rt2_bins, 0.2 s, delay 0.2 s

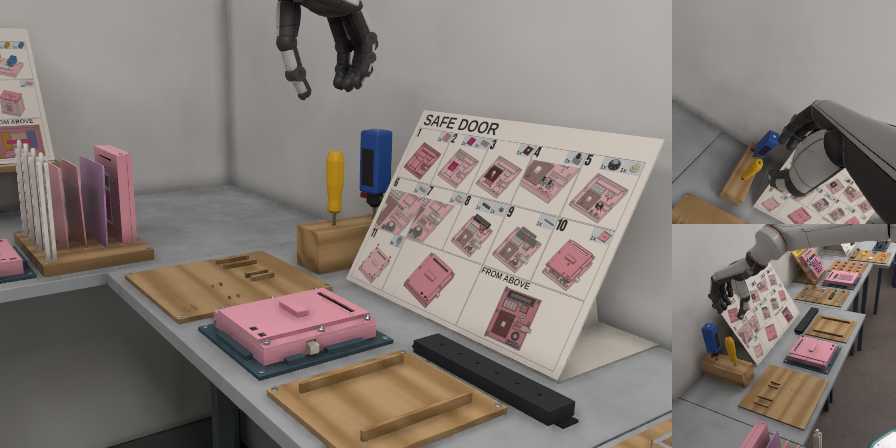R 540 -557 302, 11 -12 -99, 54 -83 15, 51, tips 22 30 177, 30 102 178, 6 102 178, -18 103 173, -39 106 155. Base. Camera -609 -557 362, 97 -2 -25, -2 -100 1

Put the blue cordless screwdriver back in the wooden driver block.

1 128 128 128 128 128 128 160 128 128 128 128 128 128 128 128 128 128 128 128 128 128 128 128 128 128
